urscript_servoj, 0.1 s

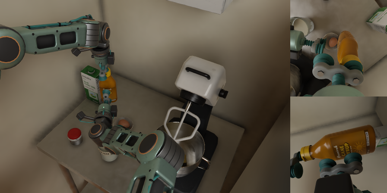R joints 94 -10 47 79 -22 59 22, 645 197 242, 86 51 0, 1 -2 -100, 40. L joints 131 1 13 67 25 -62 -76, 672 222 335, 1 2 -100, 88 48 2, 0. Torso joints 830. Camera 128 -287 967, 60 35 -72, 52 -86 1
servoj([1.6437, -0.1720, 0.8187, 1.3783, -0.3899, 1.0298, 0.3897]) # right
rq_move(0) # right
servoj([2.2816, 0.0201, 0.2245, 1.1620, 0.4367, -1.0819, -1.3329]) # left
rq_move(255) # left
set_torso([0.830])

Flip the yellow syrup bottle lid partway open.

servoj([1.6211, -0.2059, 0.7829, 1.3368, -0.4424, 1.0548, 0.3952]) # right
servoj([2.2771, 0.0187, 0.2271, 1.1377, 0.4435, -1.1240, -1.3174]) # left
